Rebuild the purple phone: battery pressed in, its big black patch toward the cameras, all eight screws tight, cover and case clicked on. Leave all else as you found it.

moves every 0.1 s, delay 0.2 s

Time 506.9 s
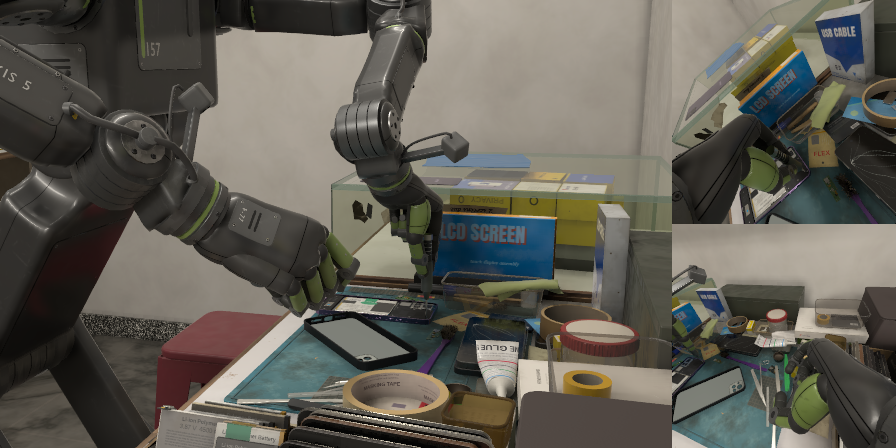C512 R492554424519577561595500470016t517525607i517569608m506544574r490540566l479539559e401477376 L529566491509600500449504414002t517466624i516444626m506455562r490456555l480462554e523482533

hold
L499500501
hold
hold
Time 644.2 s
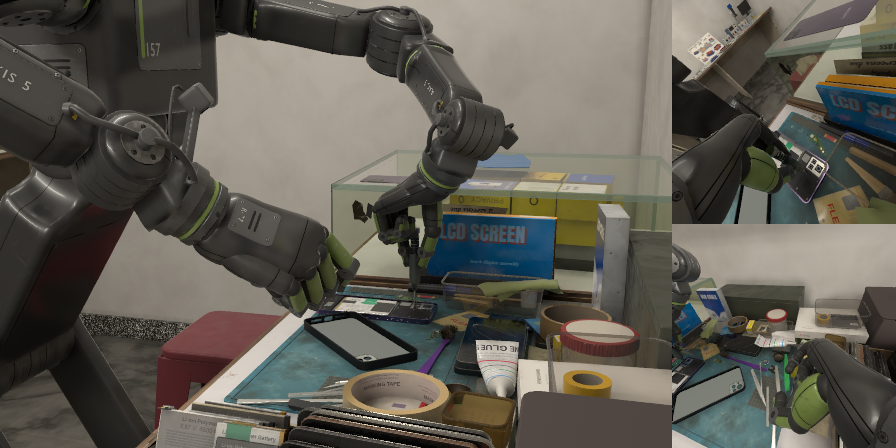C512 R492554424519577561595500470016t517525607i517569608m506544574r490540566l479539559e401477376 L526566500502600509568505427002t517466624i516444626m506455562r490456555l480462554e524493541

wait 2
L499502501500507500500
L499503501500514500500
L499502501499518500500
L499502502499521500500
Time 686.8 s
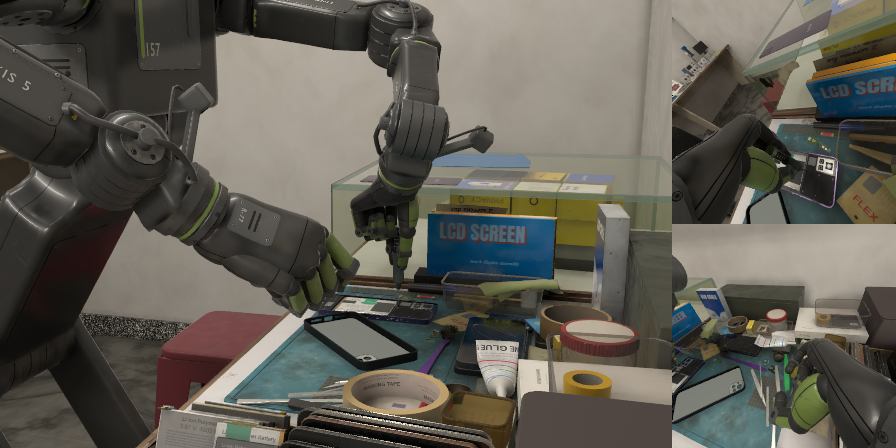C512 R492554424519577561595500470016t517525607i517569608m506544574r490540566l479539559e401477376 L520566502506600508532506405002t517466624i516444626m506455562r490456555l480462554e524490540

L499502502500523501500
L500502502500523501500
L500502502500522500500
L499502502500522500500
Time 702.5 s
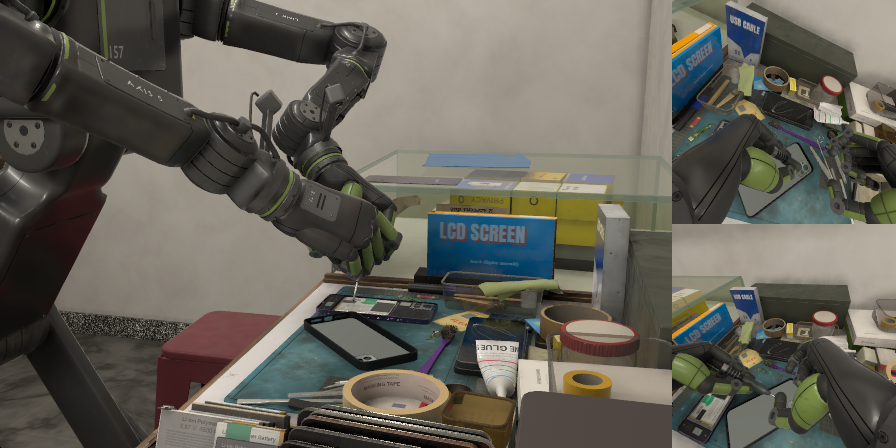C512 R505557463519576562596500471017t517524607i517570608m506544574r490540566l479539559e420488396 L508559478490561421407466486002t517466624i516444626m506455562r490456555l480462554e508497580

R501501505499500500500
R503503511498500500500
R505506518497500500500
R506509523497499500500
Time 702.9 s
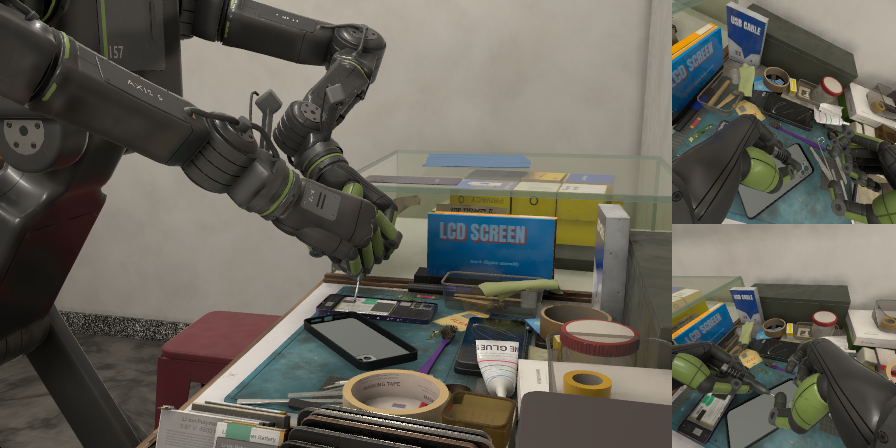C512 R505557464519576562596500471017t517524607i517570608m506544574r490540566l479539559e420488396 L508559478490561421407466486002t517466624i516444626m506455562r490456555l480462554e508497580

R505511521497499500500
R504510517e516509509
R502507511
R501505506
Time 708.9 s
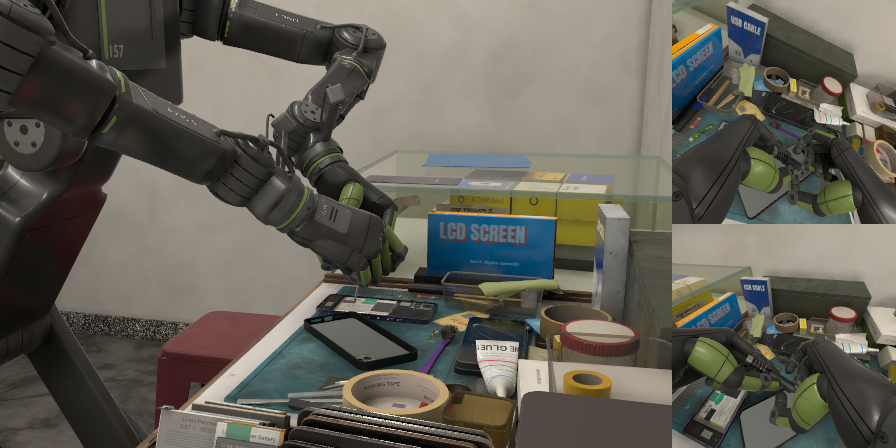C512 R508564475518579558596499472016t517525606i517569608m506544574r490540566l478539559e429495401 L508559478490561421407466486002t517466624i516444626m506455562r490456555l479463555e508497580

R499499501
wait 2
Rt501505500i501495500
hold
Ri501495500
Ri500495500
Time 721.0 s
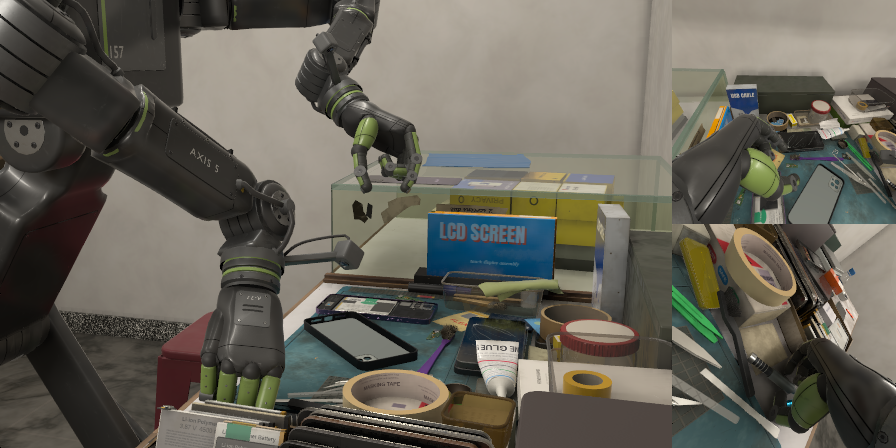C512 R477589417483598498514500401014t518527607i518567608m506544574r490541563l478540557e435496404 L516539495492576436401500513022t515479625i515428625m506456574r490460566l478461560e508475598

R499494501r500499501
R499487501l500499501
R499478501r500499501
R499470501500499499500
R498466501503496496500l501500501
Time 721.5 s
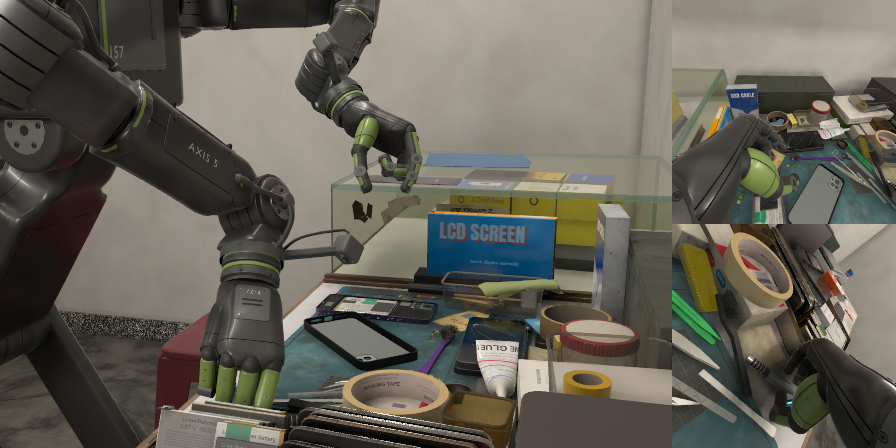C512 R477586417483598497514500401013t518527607i518567608m506544574r490541565l478540558e434495403 L516539495492576436401500513022t515479625i515428625m506456574r490460566l478461560e508475598

R497464501508490491500e468477483
R494465501514483485500l501500501
R491465501519476479500
R491466501521473476500
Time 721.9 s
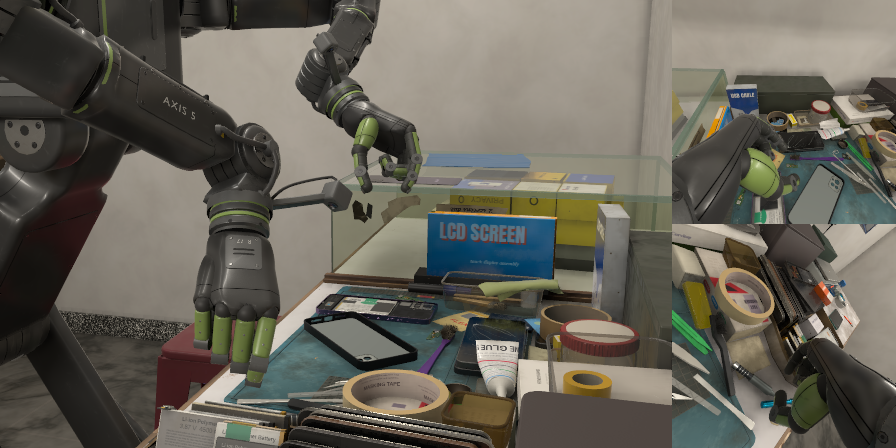C512 R477571418492600504525506403013t518527607i518567608m506544574r490540566l479539559e418484395 L516539495492576436401500513022t515479625i515428625m506456574r490460566l478461560e508475598

R491467502521472475500
R494473502517477479500
R496479501514483483500
R498483501512486487500
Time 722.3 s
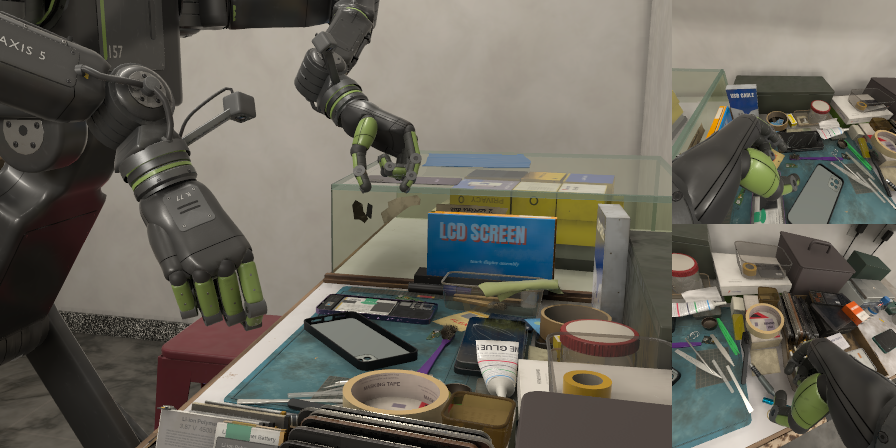C512 R475559419515594532559517421013t518527607i518567608m506544574r490540566l479539560e389480393 L516539495492576436401500513022t515479625i515428625m506456574r490460566l478461560e508475598

R497484501511486488500
R497486501509488489500
R497489499507491490500
R498491500506493492500
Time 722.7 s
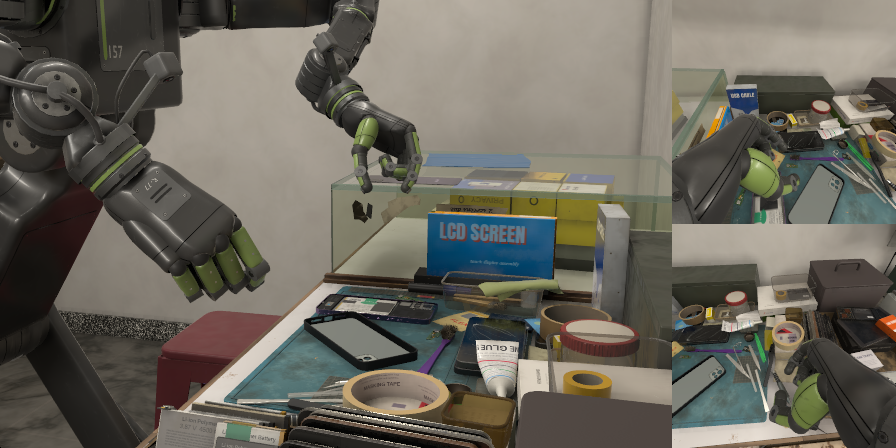C512 R474550421525580555581515443013t518527607i518567608m506544574r490540566l479539560e372477397 L517540495492576436401500512022t515479625i515428625m506456574r490460566l478461560e508475598

R498491501505493493500
R498491502505492494500
R498491501506492493500
R499491502506492493500
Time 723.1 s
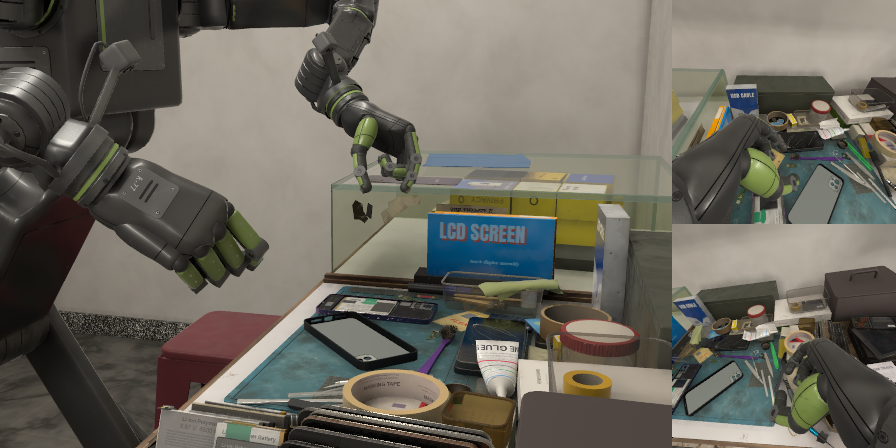C512 R473546420527571565588510453013t518527607i518567608m506544574r490540566l479539560e370477398 L516539495492576436401500513022t515479625i515428625m506456574r490460566l478461560e508475598

R498490502506492493500
R498489503507490492500
R499490502506492492500
R500493502503496495500
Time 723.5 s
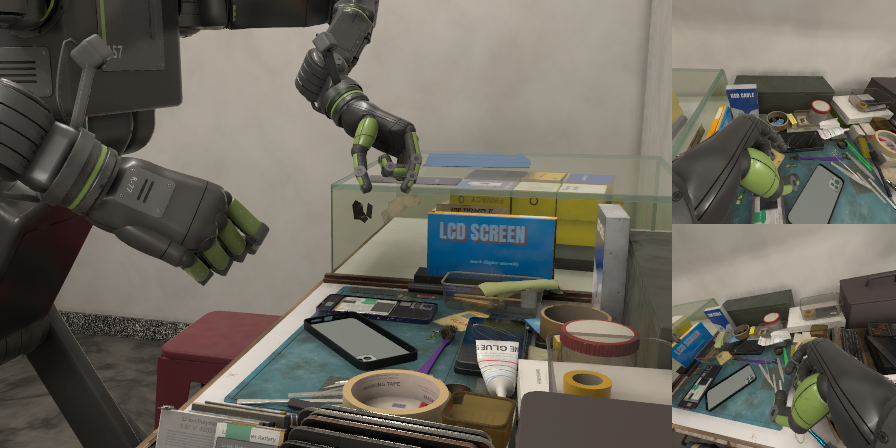C512 R473542421526564573593505463013t518527607i518567608m506544574r490540566l479539560e370479398 L516539495492576436401500513022t515479625i515428625m506456574r490460566l478461560e508475598

hold
hold
hold
hold
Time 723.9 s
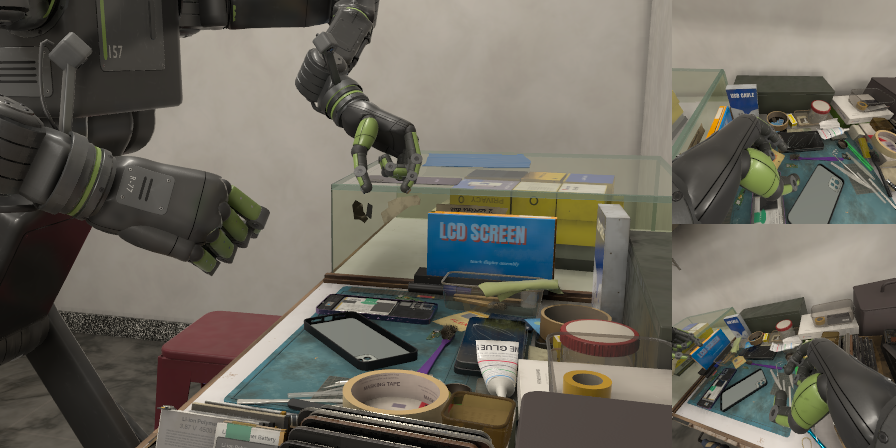C512 R473540421525557578595500470013t518527607i518567608m506544574r490540566l479539560e371479397 L516539495492576436401500513022t515479625i515428625m506456574r490460566l478461560e508475598

hold
hold
R499499502
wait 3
R499498501
hold
R500497501500500501500
R500496501501500501500
R501496500501499502500
R502495500502499502500
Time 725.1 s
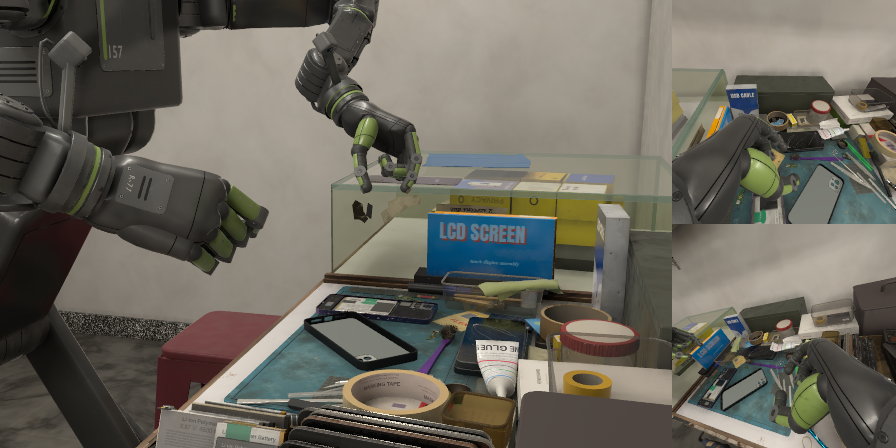C512 R473539421524557578595501470013t518527607i518567608m506544574r490540566l479539560e371479397 L516539495492576436401500513022t515479625i515428625m506456574r490460566l478461560e508475598

R503494500502499502500
R503493501502499503500
R504493501503498504500
R504492502503498504500
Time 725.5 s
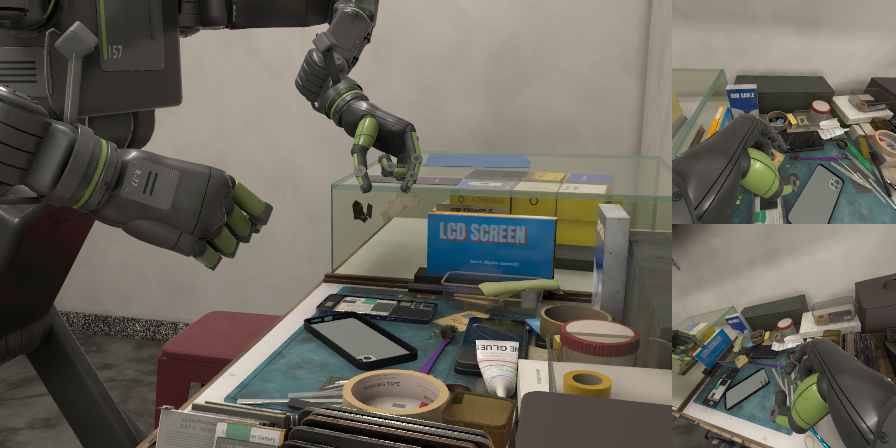C512 R474537421521556580596505471013t518527607i518567608m506544574r490540566l479539560e372479397 L516539495492576436401500513022t515479625i515428625m506456574r490460566l478461560e508475598

R505492503504498504500
R506492504504499505500
R506492504505499506500
R506492505505498506500
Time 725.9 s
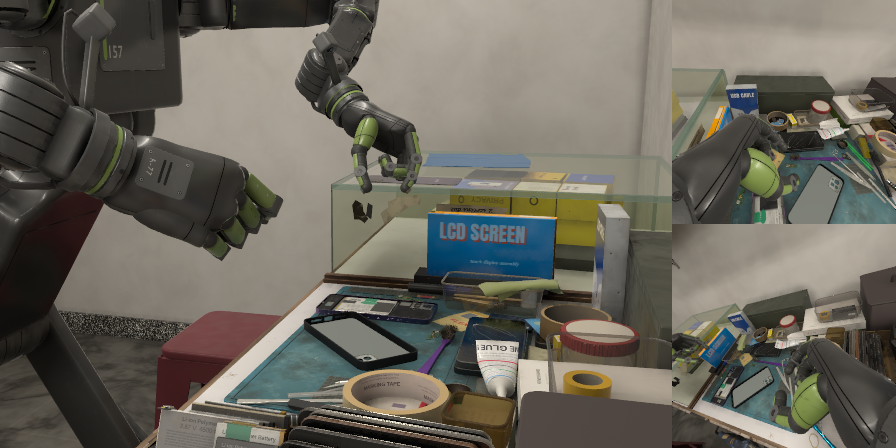C512 R476535422515552584596512475013t518527607i518567608m506544574r490540566l479539560e376478395 L516539495492576436401500513022t515479625i515428625m506456574r490460566l478461560e508475598

R507493506506498506500
R507493506507499506500e513500498
R507494506507500507500e513501498
R506495506507500508500
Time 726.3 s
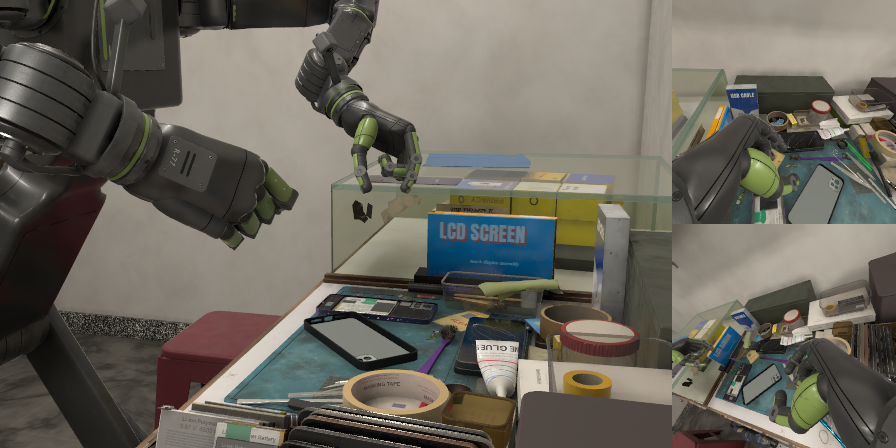C512 R478532423510547588595522478013t518527607i518567608m506544574r490540566l479539560e380478394 L516539495492576436401500513022t515479625i515428625m506456574r490460566l478461560e508475598

R505495506508500508500
R505496504508501508500
R504497503508502508500
R503497502509503508500
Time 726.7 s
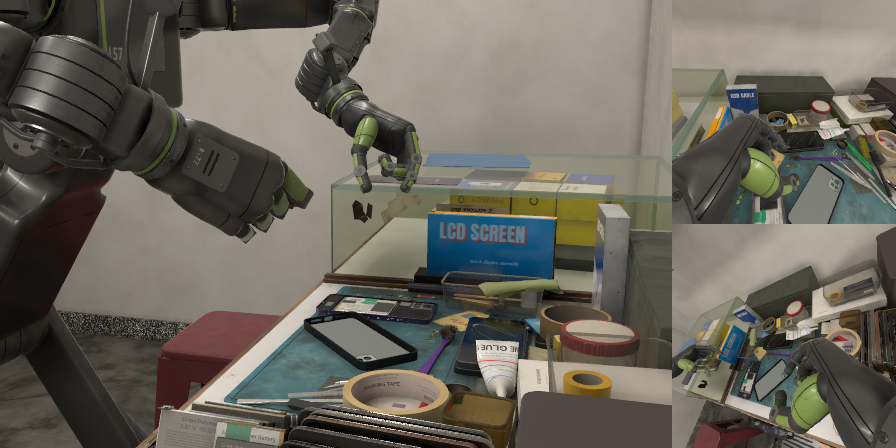C512 R481530425505538592592535481013t518527607i518567608m506544574r490540566l479539560e385478393 L516539495492576436401500513022t515479625i515428625m506456574r490460566l478461560e508475598

R501498500509504509500
R500499498509504509500
R499500496509505509500
R498501495508505509500
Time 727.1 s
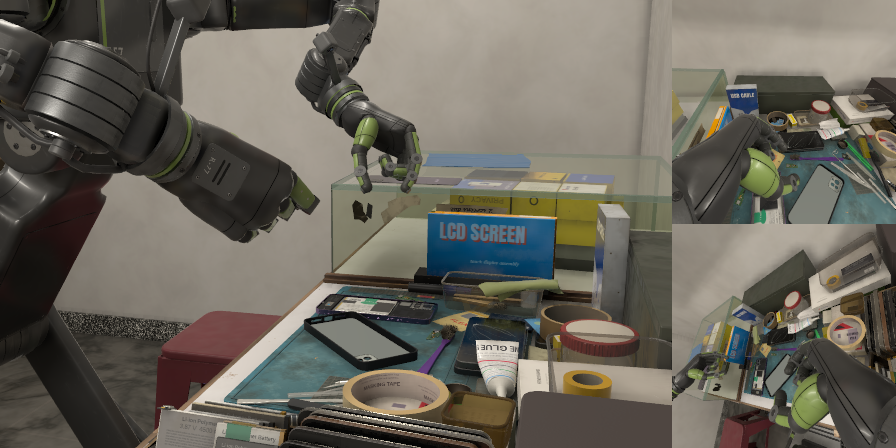C512 R482529426505524597585551483013t518527607i518567608m506544574r490540566l479539560e389478393 L516539495492576436401500513022t515479625i515428625m506456574r490460566l478461560e508475598

R496501493508506509500
R494502491507506508500
R493503489507507508500
R493502489507507508500
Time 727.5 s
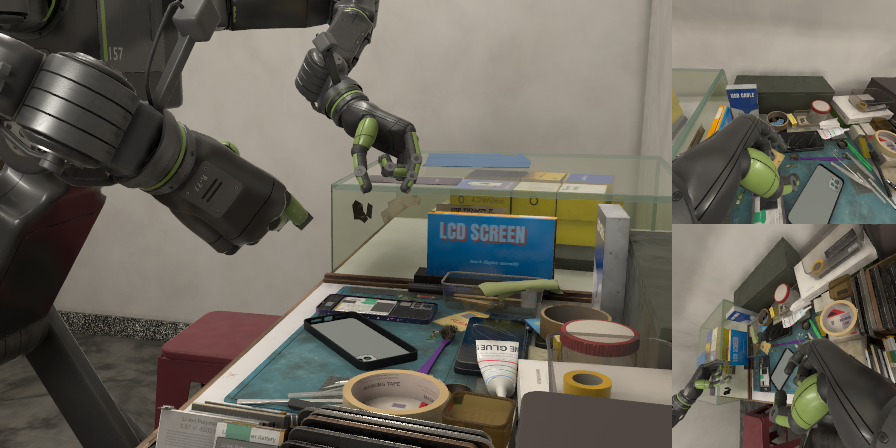C512 R482529423509514599577562484013t518527607i518567608m506544574r490540566l479539560e389478393 L516539495492576436401500513022t515479625i515428625m506456574r490460566l478461560e508475598

R492502489506506508500
R491503489505506507500
R491503489505506506500e481530506
R491502490504506506500e481532507
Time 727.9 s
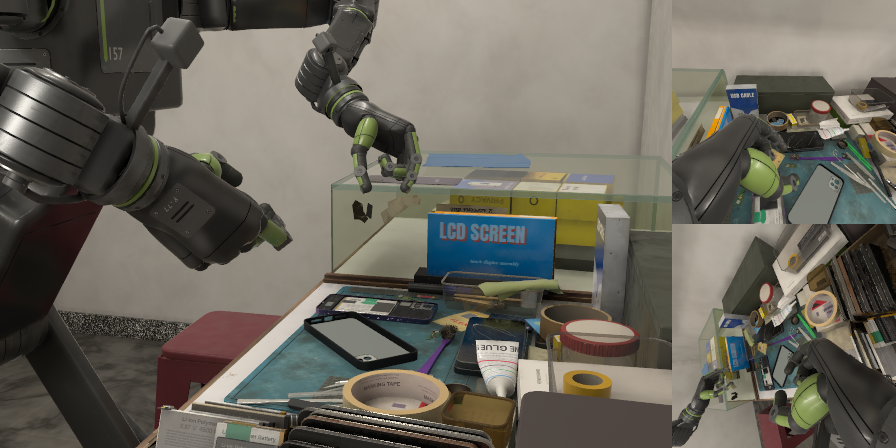C512 R479531417519505598566574483013t518527607i518567608m506544574r490540566l479539560e386478393 L516539495492576436401500513022t515479625i515428625m506456574r490460566l478461560e508475598

R488498487504507507500e469578522
R486497480504509507500e469573522
R479510472505513509500e464576523
R472510461505517509500e456567524
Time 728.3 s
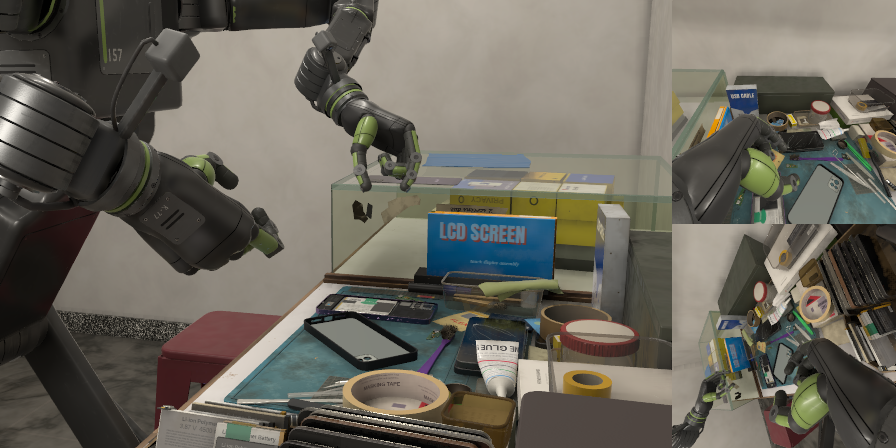C512 R479530418518503598564576486013t518527607i518567608m506544574r490540566l479539560e386482393 L516538495492576436401500513022t515479625i515428625m506456574r490460566l478461560e508474599

R466509454504519509500e454555523
hold
hold
hold
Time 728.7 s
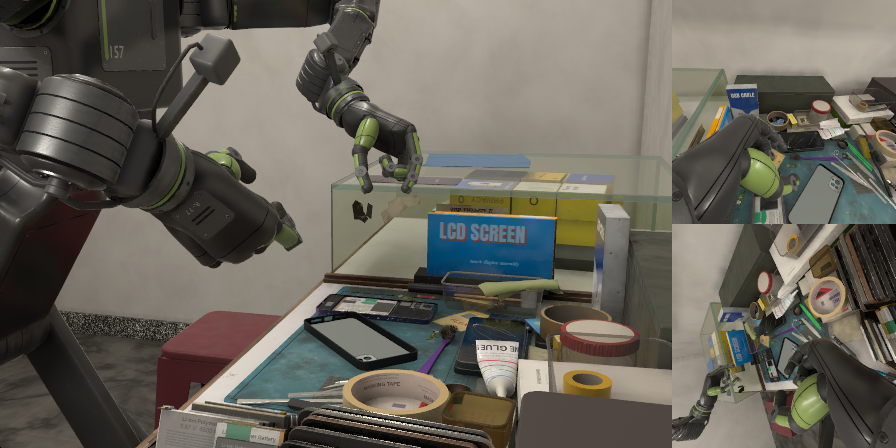C512 R481530421517499599561578491013t518527607i518567608m506544574r490540566l479539560e384496396 L516539495492576436401500513022t515479625i515428625m506456574r490460566l478461560e508475598

hold
hold
Lt500501500i500497501m500500501
Lt500510501i501488502m499498515
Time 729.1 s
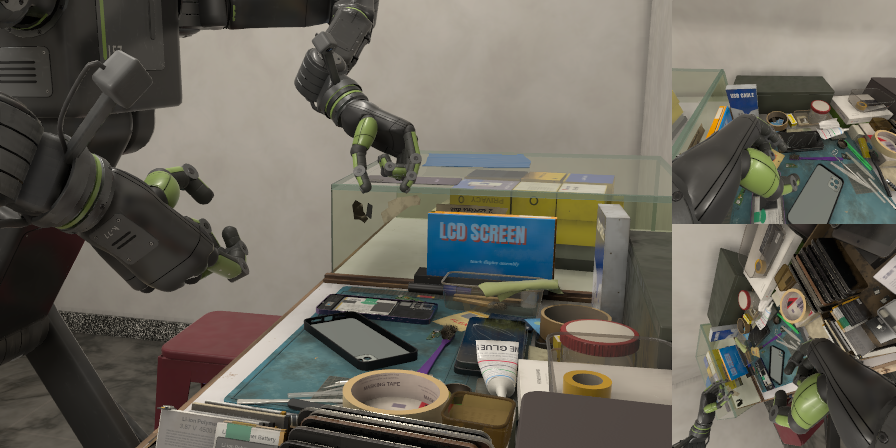C512 R474533410530500595554582483013t518527607i518567608m506544574r490540566l479539560e376501400 L516539495492576436401500513022t515479625i515428625m506456574r490460566l478461560e508475598

Lt500521501i503477501m498484537
Lt500528499i507474499m497453546
Lt500523497i506480497m499442532
Li505489497m502459511
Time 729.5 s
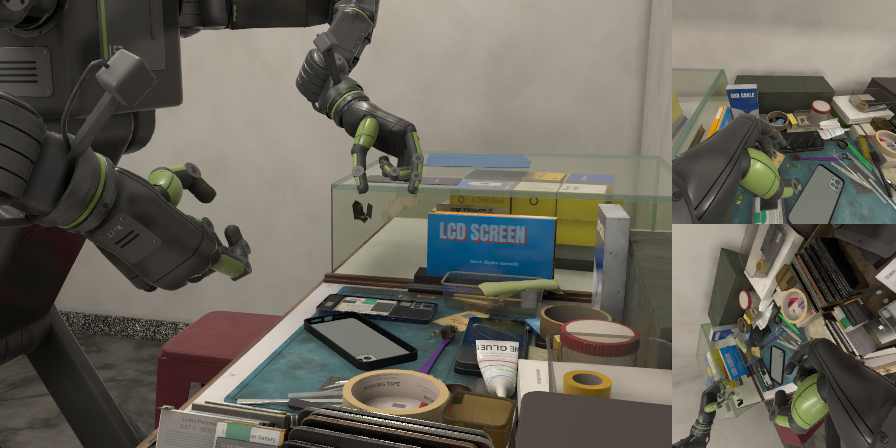C512 R474532410530500596555582483013t518527607i518567608m506544574r490540566l479539560e376501399 L516539495492576436401500512050t515494626i517409627m505449603r490460566l478461560e508475598

Lm503479501
Li501499500
hold
Lt500494501i500505501m500504500
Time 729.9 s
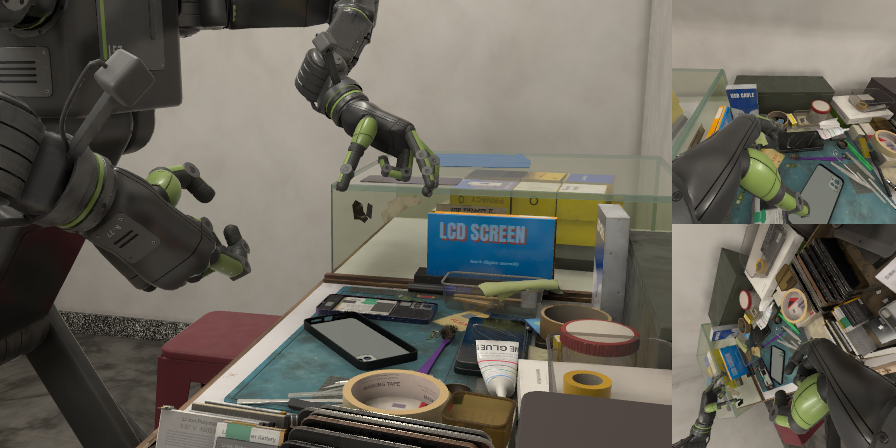C512 R474532410530500596555582483013t518527607i518567608m506544574r490540566l479539560e377501399 L516539495492576436401500513096t515512623i523394624m506398625r490460566l478461560e508475598

L500497506502496501500t500490501i500508501m500511499
L500494512505490502500t500491501i500507501m500510500
L501488521509481504500i500505500m500505500
L502484530514472506500t500493501i500504501m500502501
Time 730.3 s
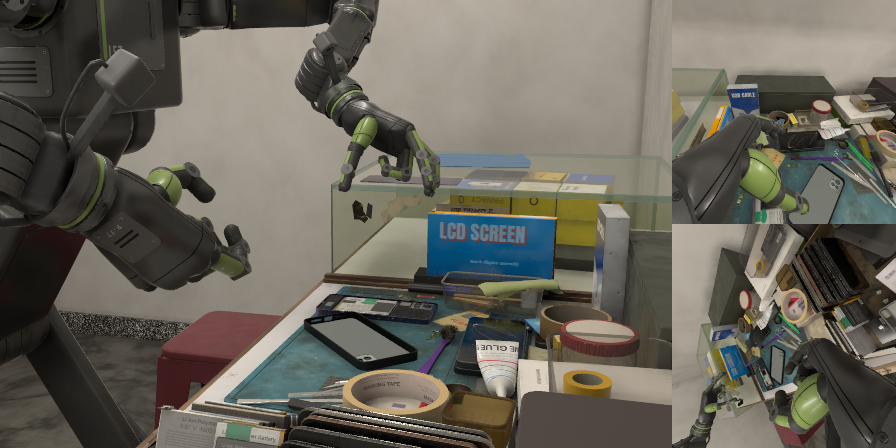C512 R474532410530500596555582483013t518527607i518567608m506544574r490540566l479539560e377501399 L517539497494578437400499508088t515504624i523401625m506402625r490460566l478461560e508473598

L503482536517466507500t500499500i500502500
L504481538519463508500t500501500
L504481539519462509500e500474474
L504481539518461509500
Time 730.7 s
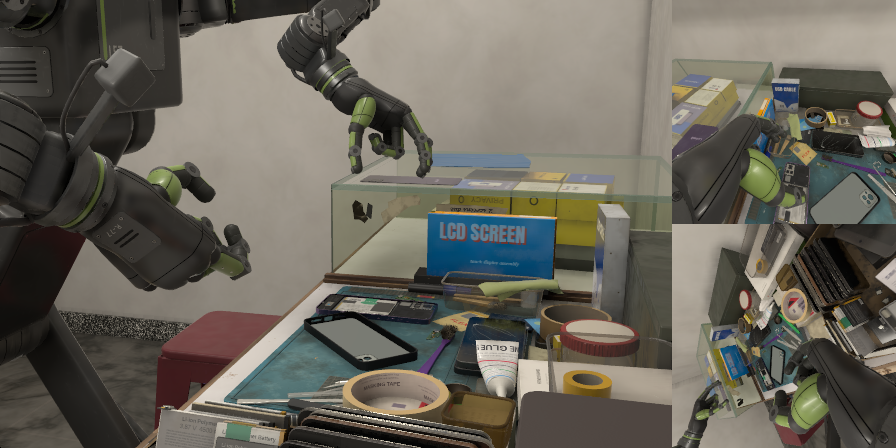C512 R474532410530500596555582483013t518527607i518567608m506544574r490540566l479539560e377501399 L519533510510589456406493466079t515499625i523405626m506405626r490460566l478461560e509463591

L504484537515460508500m500499499e497477478
L504489533511460508500e495475480
L504493529506458507500e496481486
L503497526501457506500e496486493
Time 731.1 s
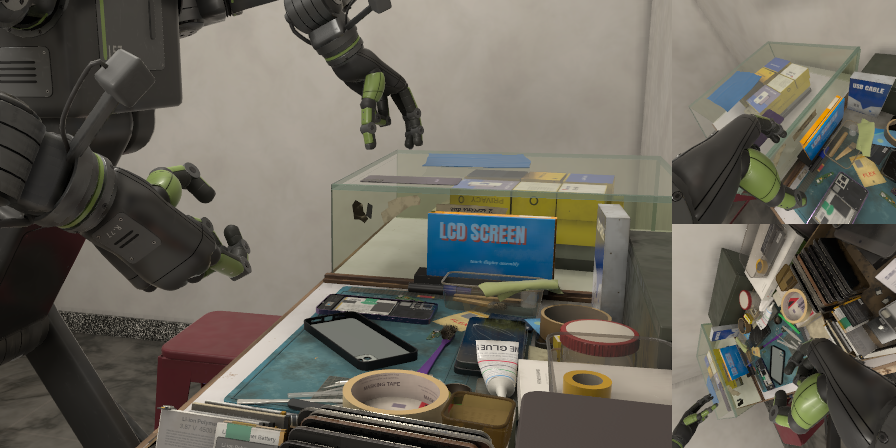C512 R474532410530500596555582483013t518527607i518567608m506544574r490540566l479539560e377501399 L521527525515597483436496424082t515502624i523405626m506405626r490460566l478461560e508456584

L503499525499457505500e498495500
L503499525499457505500e501505507
L503499525499457505500e502509512
L503500525499458505500e501509515
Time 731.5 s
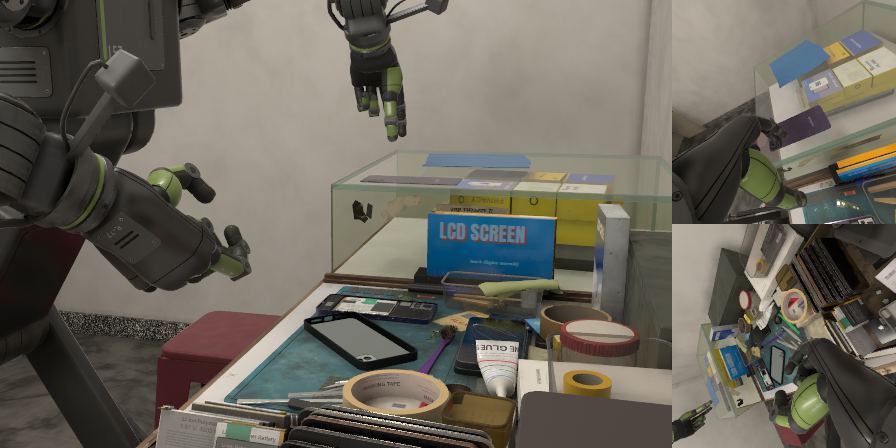C512 R474532410530500596555582483013t518527607i518567608m506544574r490540566l479539560e376501399 L522525538511599496502496400082t515502624i523405626m506404625r490460566l478461560e507450583

L503500525499458505500
L503499525499457505500
L503499523499457504500
L503500520499458503500
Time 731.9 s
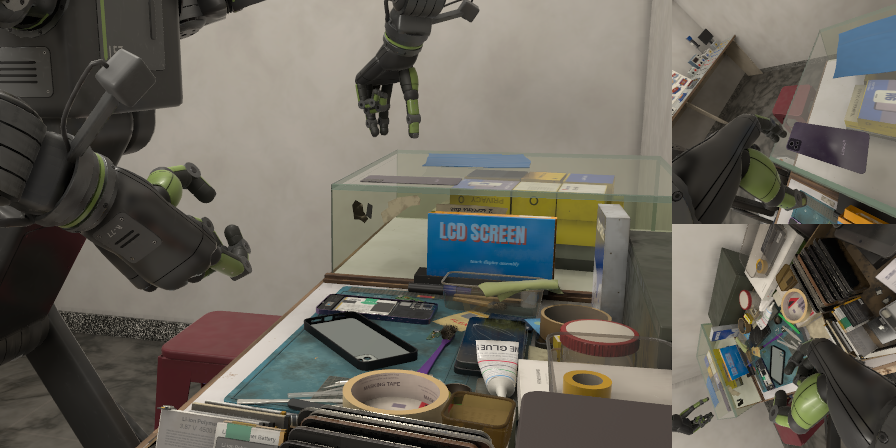C512 R474532410530500596555582483013t518527607i518567608m506544574r490540566l479539560e376501399 L524525547506600500554497416082t515502624i523405626m506404625r490460566l478461560e507453589

L504501515499458502500
L505502510499457501500
L505502507500457500500
L506502506500457500500
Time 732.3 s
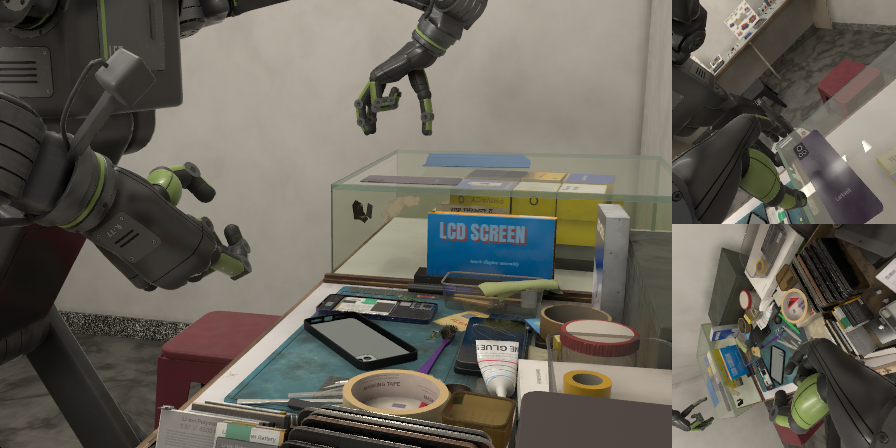C512 R474532410530500596555582483013t518527607i518567608m506544574r490540566l479539560e376501399 L526526555500600500596500473082t515502624i523405626m506404625r490460566l478461560e505459602

L506502506500457500500
L505502506500458500500
L505502505499458499500
L505502505499457499500
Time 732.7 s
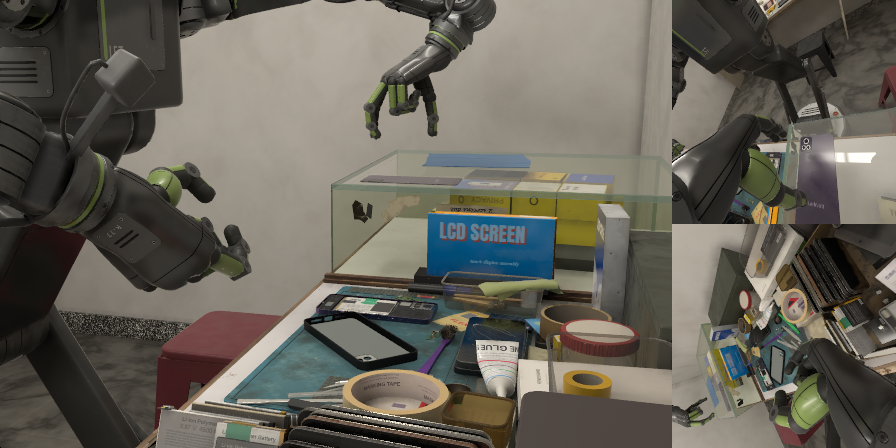C512 R474532410530500596555582483013t518527607i518567608m506544574r490540566l479539560e376501399 L528527557500600501596500530082t515502624i523405626m506404625r490460566l478461560e502461610

L505502505500458500500e480498528
L505502504500461500500e480501526
L504501503500470500500e484506521
L502501503499480500500e489509515
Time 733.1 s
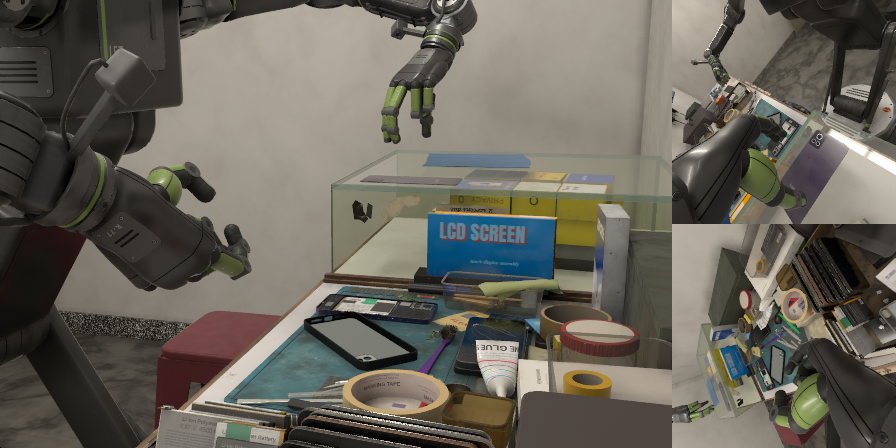C512 R474532410530500596555582483013t518527607i518567608m506544574r490540566l479539560e377501399 L531528559499600501554500584082t515502624i523405626m506404625r490460566l478461560e492462626

L501500501499490499500
L499499501500496499500
hold
L499499501
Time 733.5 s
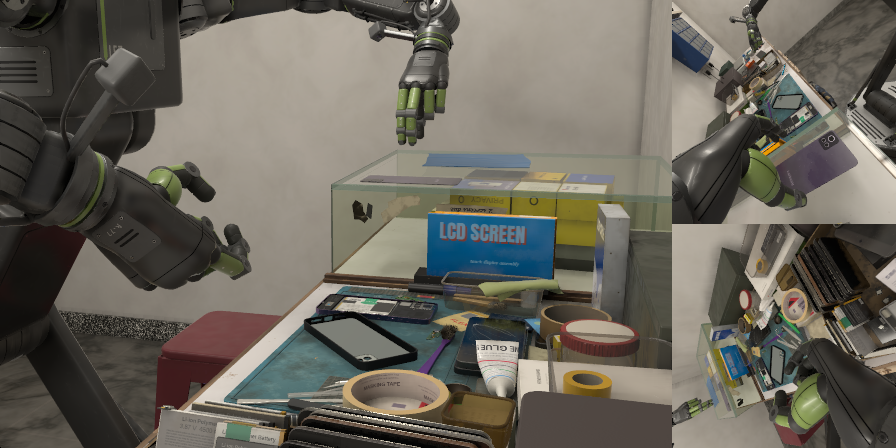C512 R474532410530500596555582483013t518527607i518567608m506544574r490540566l479539560e377501399 L532529559500600500530500595082t515502624i523405626m506404625r490460566l478461560e489464630

L499500500
L499505500
L498511500
L497520500
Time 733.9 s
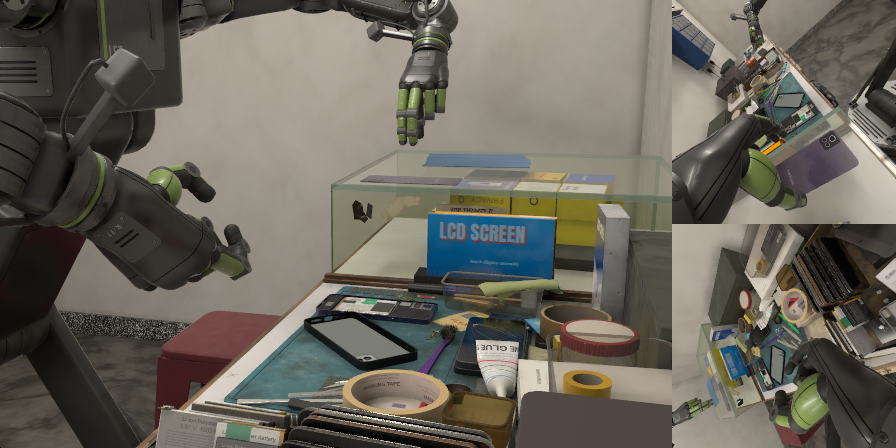C512 R474532410530500596555582483013t518527607i518567608m506544574r490540566l479539560e377501399 L532530559500600500530500596082t515502624i523405626m506404625r490460566l478461560e489464630

L496527499
L497527499
L498522499
L499515500
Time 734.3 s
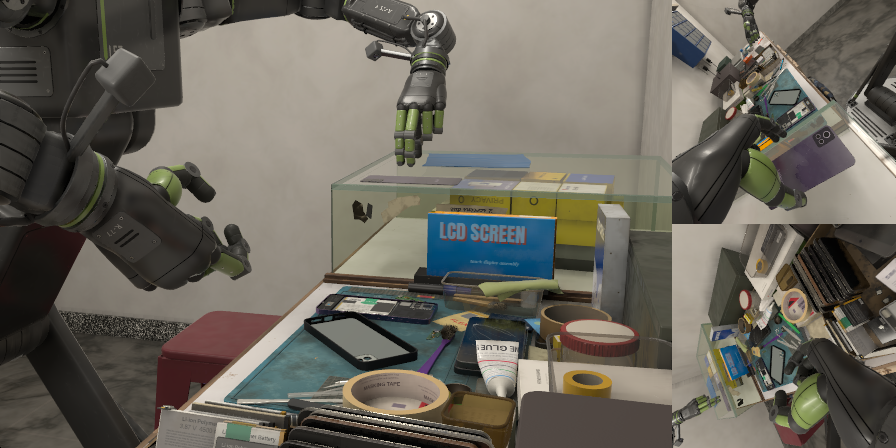C512 R474532410530500596555582483013t518527607i518567608m506544574r490540566l479539560e377501399 L531539559500600500530500595082t515502624i523405626m506404625r490460566l478461560e490467629

L499511501
L499507501
L499505502m500500501
L499505502
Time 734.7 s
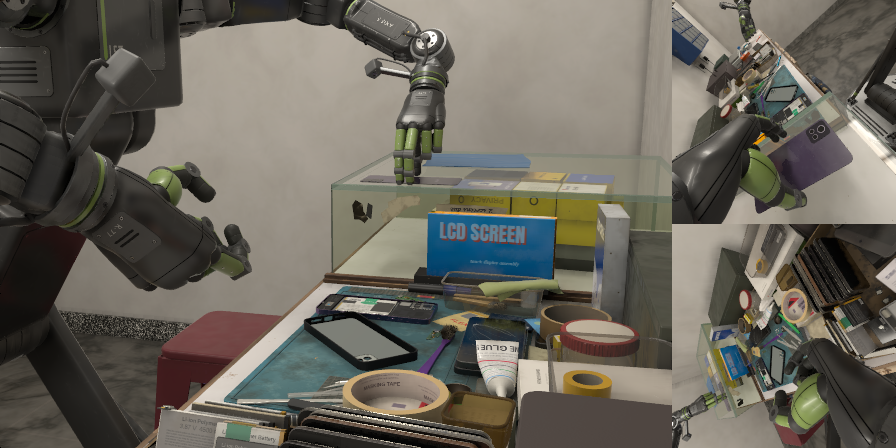C512 R474532410530500596555582483013t518527607i518567608m506544574r490540566l479539560e377501399 L531545558500600499530500596082t515502624i523405626m506405624r490460566l478461560e491470628

Li501500500
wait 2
L499504502t500495500i500504500m500506501
L499503502
Lt500495500i500504500
Lt500495500i500505500
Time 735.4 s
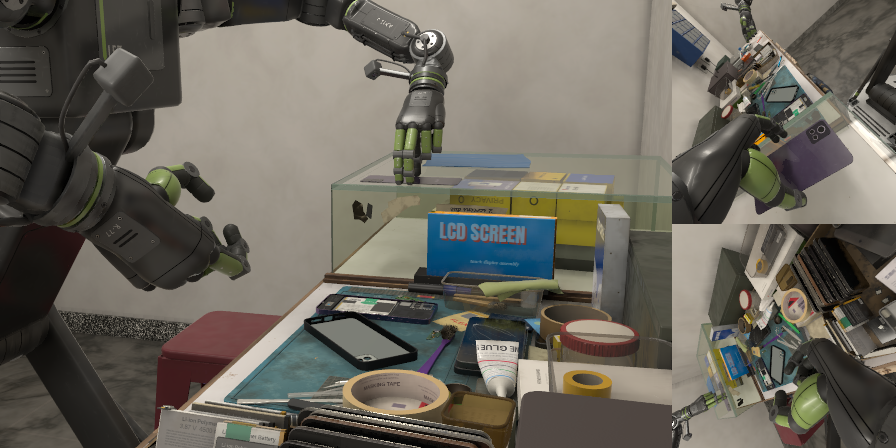C512 R474532410530500596555582483013t518527607i518567608m506544574r490540566l479539560e377501399 L531545558500600499530501596078t515500624i524408625m507406625r490460566l478461560e491470628

Lt500495500m500506500
Lt500495500i500505500m500501500
Lt500494500i500505500
hold
Lt500494500i500506500
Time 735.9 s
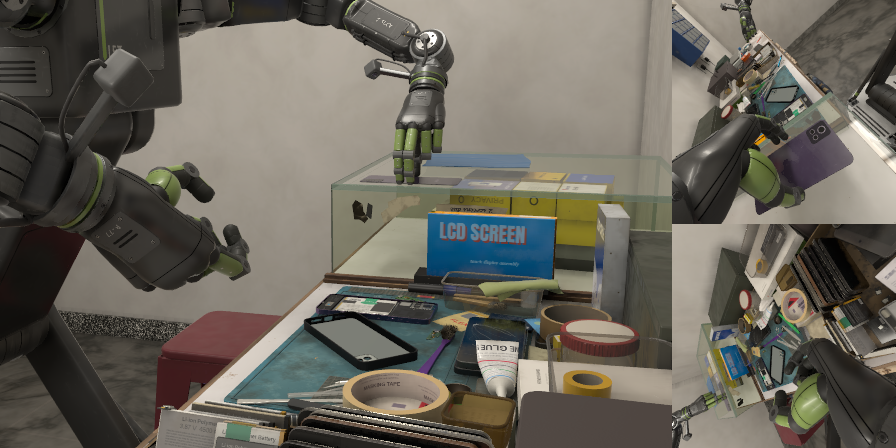C512 R474532410530500596555582483013t518527607i518567608m506544574r490540566l479539560e377501399 L531545558500600499530501596070t515496624i524412625m507409625r490460566l478461560e491470628

Lt500494500
Li500506500
Lt500494500i499506500
hold
